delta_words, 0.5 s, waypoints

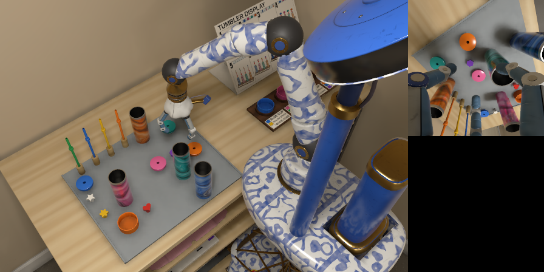R -96 1039 851, 0 100 1, -34 1 -94, 76, tips 0 -45 146, 40 23 146, -40 23 146. Base. Camera 2084, -1 79 62, 100 2 0

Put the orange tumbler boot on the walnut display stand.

R left 73 down 17 near 98 tipaway 0t500500500i500500500m500499500 B500500500
